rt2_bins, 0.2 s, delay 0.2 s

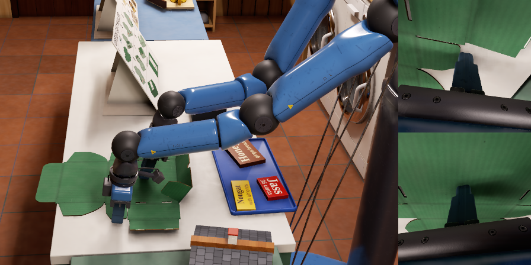R 613 4 19, 33 8 -94, -24 97 0, 0. L 689 187 14, 14 -5 -99, 5 100 -4, 0. Base. Camera 662 1436 1017, -12 -85 -51, -99 12 3

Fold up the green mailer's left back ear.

0 128 128 128 128 128 128 255 127 125 139 128 128 128 255 128 128 128
